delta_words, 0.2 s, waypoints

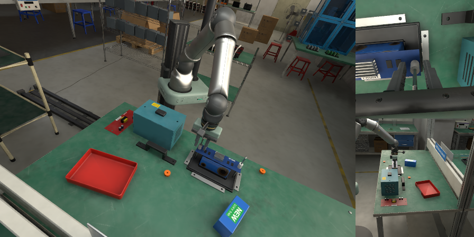R 200 553 511, 0 100 0, -90 0 44, 30. Base. Camera 662, 11 63 77, 98 -17 0

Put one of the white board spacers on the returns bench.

R down 1 ccw 1 close 25 B500500500
